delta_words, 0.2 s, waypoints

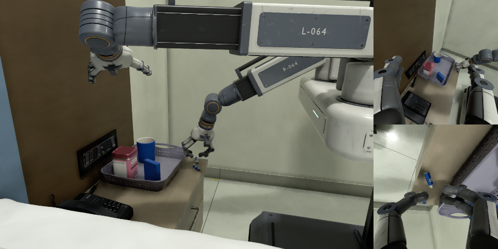R 33 445 1022, -25 94 22, -95 -20 -25, 24, tips 0 -22 129, 12 20 130, -12 20 130. L -179 81 734, -9 45 89, 99 -6 13, 126, tips 0 75 145, 12 -74 147, -12 -74 147. Camera 507, 0 29 96, 100 0 0

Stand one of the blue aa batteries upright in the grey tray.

R right 7 down 24 away 3 tipaway 8 ccw 7 tipright 2 open 1t500500501i500501500m500501500 L right 0
